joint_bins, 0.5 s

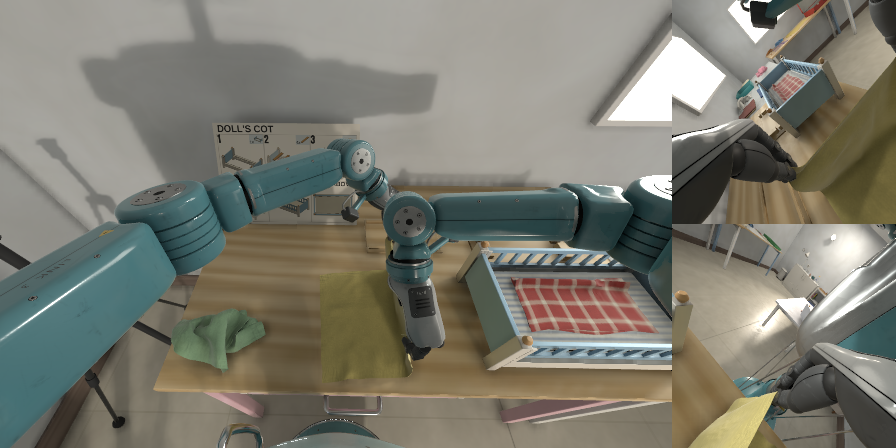R joints 82 30 -98 111 110 -92 -107, 276 -129 955, 0 0 -100, -99 -14 0, 0, tips 16 42 125, 21 51 126, 6 46 125. L joints 77 -4 -82 53 94 -57 -41, 499 -128 956, 0 0 -100, -1 100 0, 0, tips 15 -45 125, 22 -52 126, 5 -47 126. Torso joints 366. Base. Head 0 49. Camera 127 0 1420, 66 0 -75, 0 -100 0

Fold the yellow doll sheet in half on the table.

121 98 124 106 124 137 134 1 128 128 128 128 128 128 128 128 128 120 159 125 160 127 133 127 0 128 128 128 128 128 128 128 128 128 128 128 128 128 128 128
